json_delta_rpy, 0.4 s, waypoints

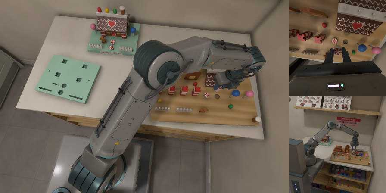R 473 -459 143, 0 -1 -100, 33 -94 1, 26. Base. Camera 144 -149 797, 34 5 -94, 13 -99 0

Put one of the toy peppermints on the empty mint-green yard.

{"arm": {"position": {"x": -7.5, "y": 146.5, "z": 9.2}, "rotation": {"roll": -0.1, "pitch": 0.0, "yaw": -2.1}, "grip": 0.00}}
